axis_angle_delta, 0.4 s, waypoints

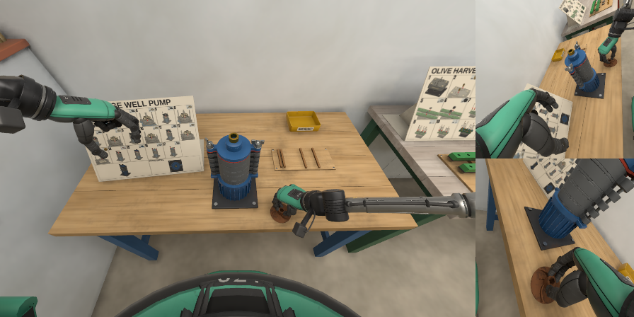R 349 -153 28, 1 0 -100, 76 65 0, 12, tips 15 30 124, 23 59 125, 6 55 125, -10 41 57, -21 40 52. L 385 278 319, -1 0 -100, -71 70 1, 60, tips 15 -9 125, 24 -84 126, 6 -85 126, -10 -40 66, -21 -39 59. Base. Head 0 49. Camera 97 0 625, 63 0 -78, 0 -100 0

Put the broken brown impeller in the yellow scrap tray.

right position: 0.6 -2.2 3.8; rotation: 0.01 -0.01 -1.00 3.2; gripper: 0.0; thumb: 0.1 1.3 -0.4; index: -0.1 -0.7 -0.2; middle: 0.0 -0.5 -0.2; ring: -0.1 0.1 0.0; little: 0.0 0.1 -0.1
left position: 0.0 0.0 0.0; gripper: 6.0; thumb: 0.0 0.1 0.0; index: 0.0 0.0 0.0; middle: 0.0 0.1 0.0; ring: 0.0 0.0 0.0; little: 0.0 0.0 0.0
base: 0.0 0.0 0.0
